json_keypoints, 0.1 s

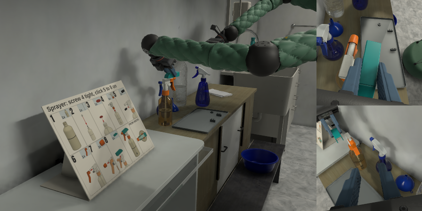R 883 69 340, 49 72 -48, 83 -56 0, 30. L 929 354 269, -14 -69 -71, -98 20 0, 24. Base. Camera 278 1684 535, 46 -84 -28, -88 -48 0
{"right": {"points": [824.0, -17.7, 398.2, 862.7, 83.3, 340.5, 904.0, 55.0, 340.4]}, "left": {"points": [946.3, 436.6, 353.8, 907.6, 358.0, 268.8, 951.1, 349.1, 268.9]}, "base": [0.0, 0.0, 0.000]}

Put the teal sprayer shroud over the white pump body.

{"right": {"points": [824.5, -17.8, 397.7, 863.2, 83.2, 339.9, 904.5, 54.9, 339.9]}, "left": {"points": [949.2, 434.1, 350.5, 929.0, 352.1, 264.6, 948.4, 347.9, 266.4]}}
